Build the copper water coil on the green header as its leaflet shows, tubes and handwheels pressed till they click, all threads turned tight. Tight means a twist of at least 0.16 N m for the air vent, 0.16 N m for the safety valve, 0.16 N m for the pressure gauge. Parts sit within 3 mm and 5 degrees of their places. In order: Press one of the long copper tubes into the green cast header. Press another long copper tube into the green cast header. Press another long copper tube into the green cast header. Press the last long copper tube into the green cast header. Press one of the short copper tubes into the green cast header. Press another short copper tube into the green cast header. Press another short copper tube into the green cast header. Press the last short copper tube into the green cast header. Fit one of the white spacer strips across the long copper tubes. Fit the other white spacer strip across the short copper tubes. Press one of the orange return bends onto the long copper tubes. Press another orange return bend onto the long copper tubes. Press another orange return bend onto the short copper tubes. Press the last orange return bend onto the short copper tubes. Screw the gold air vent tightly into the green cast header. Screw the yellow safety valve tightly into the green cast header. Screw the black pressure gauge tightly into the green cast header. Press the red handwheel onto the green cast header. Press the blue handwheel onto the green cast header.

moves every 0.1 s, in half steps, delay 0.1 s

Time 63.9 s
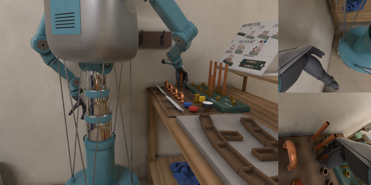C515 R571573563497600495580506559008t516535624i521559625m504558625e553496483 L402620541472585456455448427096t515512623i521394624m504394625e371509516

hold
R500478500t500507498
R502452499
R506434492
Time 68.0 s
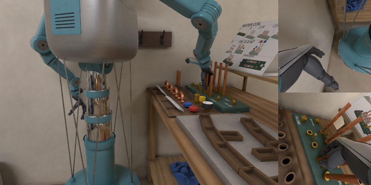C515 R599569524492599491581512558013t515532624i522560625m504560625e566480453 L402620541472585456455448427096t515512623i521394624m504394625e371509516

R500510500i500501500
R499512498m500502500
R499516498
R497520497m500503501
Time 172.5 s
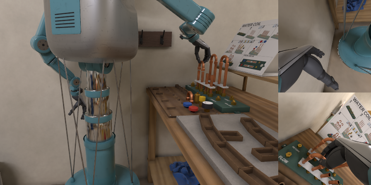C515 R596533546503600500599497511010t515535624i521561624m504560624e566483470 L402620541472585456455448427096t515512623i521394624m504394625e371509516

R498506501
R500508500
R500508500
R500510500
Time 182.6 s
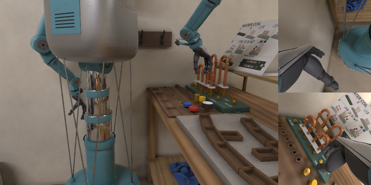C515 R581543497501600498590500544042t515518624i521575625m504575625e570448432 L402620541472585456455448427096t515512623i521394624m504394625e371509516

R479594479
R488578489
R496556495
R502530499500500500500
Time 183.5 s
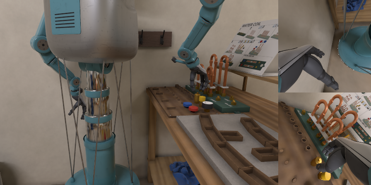C515 R577563493500600500588500547042t515518624i521575625m504575625e566463431 L402620541472585456455448427096t515512623i521394624m504394625e371509516

R502534499
R500536500
R500526500t500504500i500497500m500497500
R500522500t500509500i500492500m500491500e498514507
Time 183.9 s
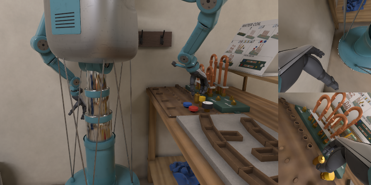C515 R577569492500600500588500547042t515518624i521575625m504575625e564467432 L402620541472585456455448427096t515512623i521394624m504394625e371509516

R500518500t500506500i500494500m500494500
R501510502t500506499m500499499
Rt500501500i500498500m500498500
R500500500t500499500i500495500m500495500
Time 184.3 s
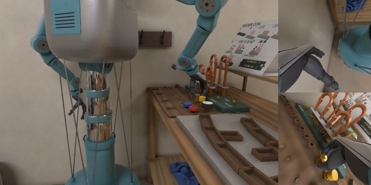C515 R577572492500600500588500547028t516526624i521569625m504570625e564470433 L402620541472585456455448427096t515512623i521394624m504394625e371509516

Rm500496500
Rt500501500i500499500m499500500
Rt500507499i500498499m500500499
Rt500510498i500497499m500499499
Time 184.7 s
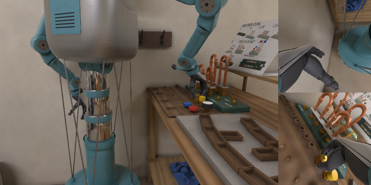C515 R577572492500600500588500547027t515524625i521566626m504566625e564470433 L402620541472585456455448427096t515512623i521394624m504394625e371509516

Rt500506499m500499500
Rt500506499i500494499m500498500
Rt501507498i499493498m500497499
Rt501509498
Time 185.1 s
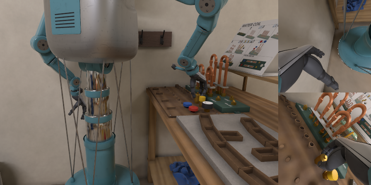C515 R577572492500600500588500547024t515527624i522566625m504566625e564470433 L402620541472585456455448427096t515512623i521394624m504394625e371509516

Rt501510498
Ri500493498m500497499
R503488500t501511497
R506468500
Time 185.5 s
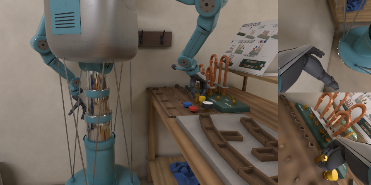C515 R577572492500600500588500547023t515527624i521565625m504565625e564470433 L402620541472585456455448427096t515512623i521394624m504394625e371509516

R523452499t501511497i499492498
R550446499
R577454499t502513497i499491498m500496499
R595468499t502514497i500490497
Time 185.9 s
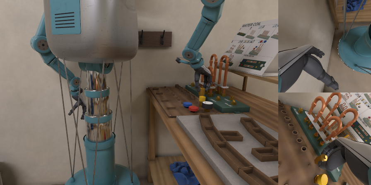C515 R584562492500600500588500547023t515527624i521565625m504565625e567462432 L402620541472585456455448427096t515512623i521394624m504394625e371509516

R602482498
R605490498
R602498498
R598502499
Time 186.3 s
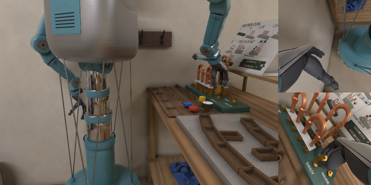C515 R605559492500600500588500547023t515527624i522565625m504565625e568457433 L402620541472585456455448427096t515512623i521394624m504394625e371509516

R585504500
R565504499
R540502500
hold
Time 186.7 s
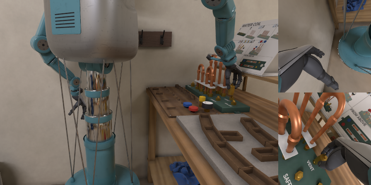C515 R621560492500600500588500547023t515527624i522565625m504565625e569462437 L402620541472585456455448427096t515512623i521394624m504394625e371509516

R503500500
hold
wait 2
R497502500
R497506500499500498500
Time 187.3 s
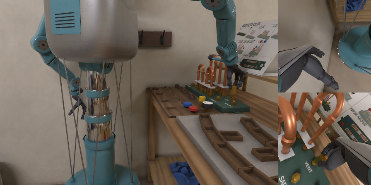C515 R622560492500600500588500547023t515527624i522565625m504565625e569463438 L402620541472585456455448427096t515512623i521394624m504394625e371509516

R500508500
R502508499
R500510500
R500508500
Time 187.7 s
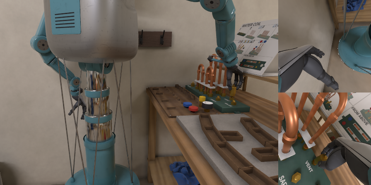C515 R622562492501600499588500547023t515527624i522565625m504565625e569464438 L402620541472585456455448427096t515512623i521394624m504394625e371509516

R500504500
hold
hold
R500502500500522500500t501507498i499495499m500498499
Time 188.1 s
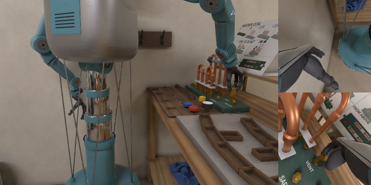C515 R622563492501600499588500547023t515527624i522565625m504565625e569465439 L402620541472585456455448427096t515512623i521394624m504394625e371509516

R500502500500542500500t501500500i500500501m500499500
R500500500500552500500t500499500i500501500m500501500
R499502498499550498500
R499504493501534486500t500499500i500501499m500501500e494518505
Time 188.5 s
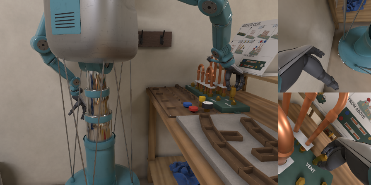C515 R622563492501600499598500520026t515526624i522567626m504566625e568467439 L402620541472585456455448427096t515512623i521394624m504394625e371509516

R497504487505512472500i500501500m500502500
R495504483507502462500t500497500i500503500m500503500
R497504484505500463500t500497500
R509502489503500476500t500498500
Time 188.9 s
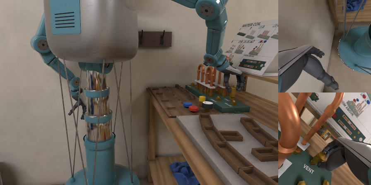C515 R622563489520598501597479509030t515524624i522569625m504569625e566471438 L402620541472585456455448427096t515512623i521394624m504394625e371509516

R522500494502498490500
R518500511m500501500
R504500531t500501500
R499500544t502504500
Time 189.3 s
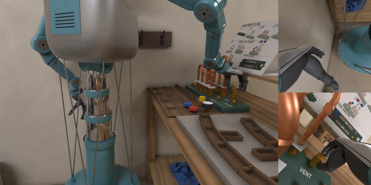C515 R625563489528596503596472510035t511520625i522570625m504570625e565474438 L402620541472585456455448427096t515512623i521394624m504394625e371509516

R495500549t506505500
R477500534t509509499
R457500506t506510499
R466500479t501503500i499500500e502484485
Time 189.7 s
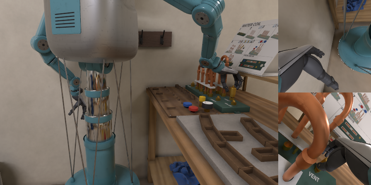C515 R621564497528596503596472510032t516523624i522570625m504570625e564477441 L402620541472585456455448428096t515512623i521394624m504394625e371509516

R490500464t499499500
R499502453m500493498
R500502455t499498500m500491498
R522502470t499499500i499494499m501492498
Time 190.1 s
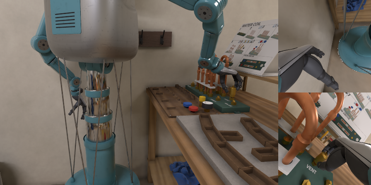C515 R620563490528596503595472510036t516524624i522577626m504572625e565473438 L402620541472585456455448428096t515512623i521394624m504394625e371509516

R542500493i499491499m500498500
R534500521m500501500
R512500535i500499500m500502501
R500500545i500501500
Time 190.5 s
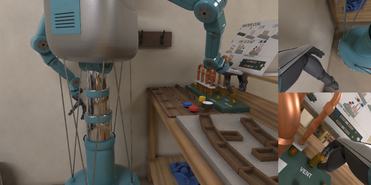C515 R625564490527596503596473510033t511521624i521569625m504569625e565474438 L402620541472585456455448428096t515512623i521394624m504394625e371509516

R494500548t507504500m500501500
R477500534t510508500
R458500507t507509500
R465502478t501503500
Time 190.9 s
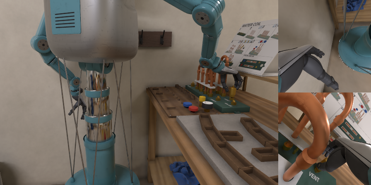C515 R622564497527596503596473510032t516523624i521570625m504570625e564477441 L402620541472585456455448428096t515512623i521394624m504394625e371509516

R488500462t498500500
R499502453t497498500
R501502456m500491498
R522502467m500492498
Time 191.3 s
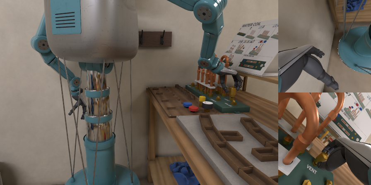C515 R620564491528596503595472510036t515524624i522577626m504573626e564474438 L402620541472585456455448428096t515512623i521394624m504394625e371509516

R540502491i499492499m500498500
R534500518m500501500
R510500536i500499500
R500498545i500501500e503516524
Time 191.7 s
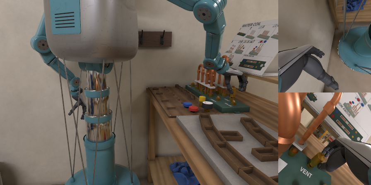C515 R625564489527596503596473510033t511521624i521569625m504569625e564474438 L402620541472585456455448428096t515512623i521394624m504394625e371509516

R494500548t507504500e503516524
R478500533t510508500
R457500506t507509499
R465500478t501503500
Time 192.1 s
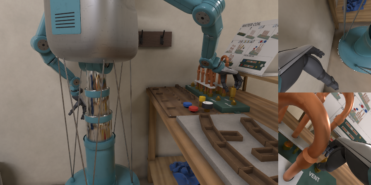C515 R622564497527596503596473510032t516523624i521570625m504570625e565477442 L402620541472585456455448428096t515512623i521394624m504394625e371509516

R490500464t499500500
R500502455t498498500
R501502456m499491498
R522502470t499499500i499494499m500492498
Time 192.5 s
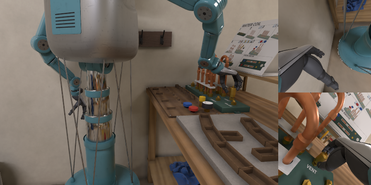C515 R620564490528596503595472510036t516524624i522577626m504573626e564474438 L402620541472585456455448428096t515512623i521394624m504394625e371509516

R543502491i499491499m500498500
R534498518m500501500
R509500535i500499500m500502501
R499500544i500501500
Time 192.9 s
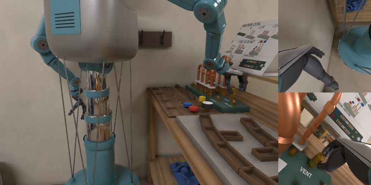C515 R625564489527596503596473510033t511521624i521568625m504569625e565474438 L402620541472585456455448428096t515512623i521394624m504394625e371509516

R494500548t507504500i500502500
R477500534t509508500
R458500507t507509500
R466502479t501503500
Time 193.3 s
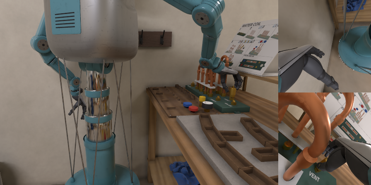C515 R621564497527596503596473510032t516523624i521570625m504570626e564477441 L402620541472585456455448428096t515512623i521394624m504394625e371509516

R490500464t499499500
R499502453t498498500
R500502455m500491497
R520502469i499494499m500492497
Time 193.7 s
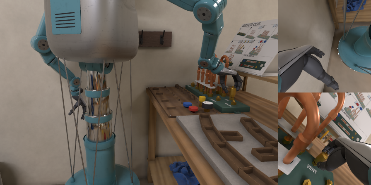C515 R620564490528596503595472510036t516524624i522577626m504573626e564474438 L402620541472585456455448428096t515512623i521394624m504394625e371509516

R542500493i499491499m500498499
R536500519m500501501e506510522
R512500535i500499500m500502501
R500498545t502502500i500501501
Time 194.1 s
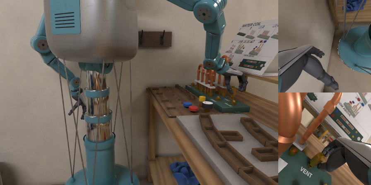C515 R625564489527596503596473510034t511520624i521569625m504569625e564474438 L402620541472585456455448428096t515512623i521394624m504394625e371509516

R494500548t507505500i500502500m500501500
R475502532t509509500i500501500
R459502504t506509499
R466500479t501502500
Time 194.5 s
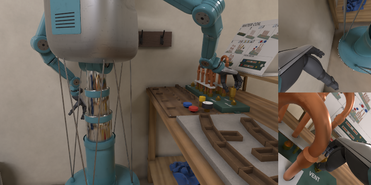C515 R621564497527596503596473510032t516524624i521570625m504570625e564477442 L402620541472585456455448428096t515512623i521394624m504394625e371509516

R490498464t499499500
R500502455t498498500m499493498
R499502456m499491498
R507500472i499494499m500492498
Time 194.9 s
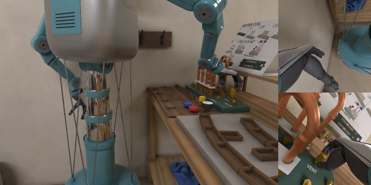C515 R620564490528596503595472510036t516524624i522577626m504573626e564474438 L402620541472585456455448428096t515512623i521394624m504394625e371509516

R517500495i499491499m500498500
R517500507i499492499m500501500
R508500506i500495499
Ri500499500m500502500
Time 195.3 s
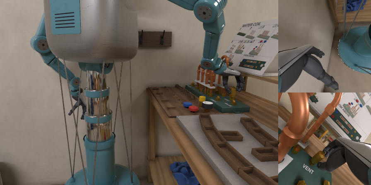C515 R622564489527596503596472510031t515523624i521569625m504569625e564473437 L402620541472585456455448428096t515512623i521394624m504394625e371509516

Ri500502500
hold
hold
hold
R507500496
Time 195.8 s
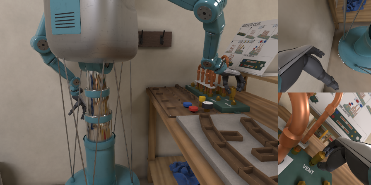C515 R622564489527596503596472510032t515523624i521570625m504571625e564474438 L402620541472585456455448427096t515512623i521394624m504394625e371509516

R520500493
R521500503
R507500523
R500500540
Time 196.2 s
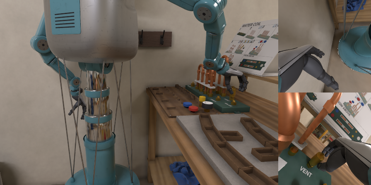C515 R625564489527596503596473510034t513521624i521570625m504571625e564474438 L402620541472585456455448427096t515512623i521394624m504394625e371509516

R500500548t504503500
R489500542t508506500
R466498519t508510500
R457500493
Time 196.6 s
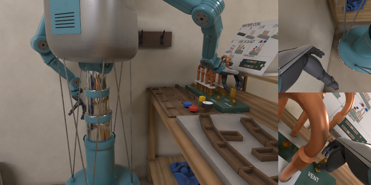C515 R623564497527596503596472510034t515522624i521570625m504571625e564477442 L402620541472585456455448428096t515512623i521394624m504394625e371509516

R476500470t500501500e504480483
R496502459t498499500m500496499
R500502452t498498500m500491498
R510502460498502501500m500491498
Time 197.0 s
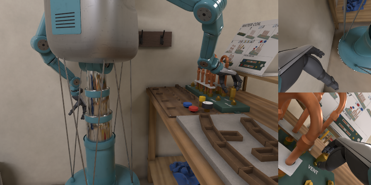C515 R620564492528596503595472510036t516524624i522575626m504575626e564474439 L403620541472585456455448428096t515512623i521394624m504394625e371509516

R534502481i499492499
R541500507i500492499m500499500
R522500528i500498500m500502500
R503500540
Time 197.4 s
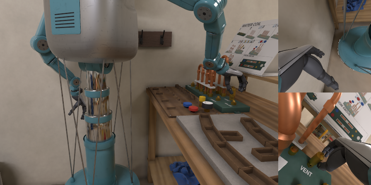C515 R625565489527596502596473510032t513522624i521569625m504569625e565474438 L402620541472585456455448428096t515512623i521394624m504394625e371509516

R498500547i500501500
R486500542t508505500i500501500
R466500522t509509499
R459500493
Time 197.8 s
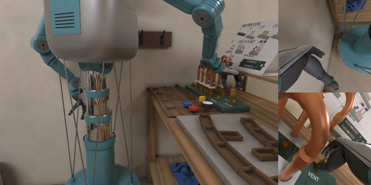C515 R623564497527596503596473510034t515522624i521570625m504570625e564477442 L402620541472585456455448428096t515512623i521394624m504394625e371509516

R479500470t500501500
R497502457m500496499
R497500452m499491498
R510500460t499499500m500491498
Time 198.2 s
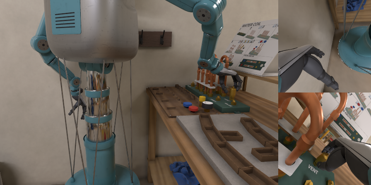C515 R620565492527596503596472510036t516524624i522575626m504575626e564475439 L402620541472585456455448428096t515512623i521394624m504394625e371509516

R534502481i499492499m500495499
R541500507i499492499m500500501
R522500528i500498500m500502501
R503500540
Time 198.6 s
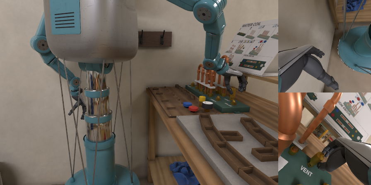C515 R625565489527596503596473510033t514521624i521569625m504569625e564474438 L402620541472585456455448428096t515512623i521394624m504394625e371509516

R498500547i500501500
R487500540t508506501i500501500e500512518
R466500519t508509500e501500502
R458502492t503506500
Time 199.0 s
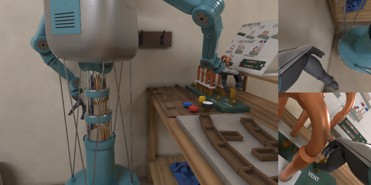C515 R623565497527596503596473510033t515522625i521570625m504570626e564477442 L402620541472585456455448427096t515512623i521394624m504394625e371509516

R476502470t500501500
R497500457t498499500
R499502453m499491497
R510502460m500491497
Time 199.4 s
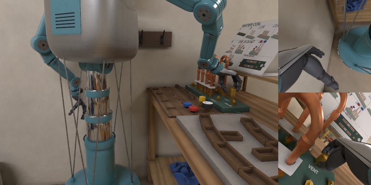C515 R620565492528596503596472510036t516524625i522575626m504575627e564475439 L402620541472585456455448427096t515512623i521394624m504394625e371509516

R534500481i499492499
R542500506i499492499m500500501
R522500528i500498500m500502501
R503500540
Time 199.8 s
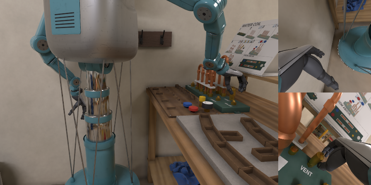C515 R625565489527596502596473510032t513522625i521569625m504569625e565474438 L402620541472585456455448428096t515512623i521394624m504394625e371509516

R500500548i500501500
R487500543t509505500i500501500
R465498520t509509500
R458500492
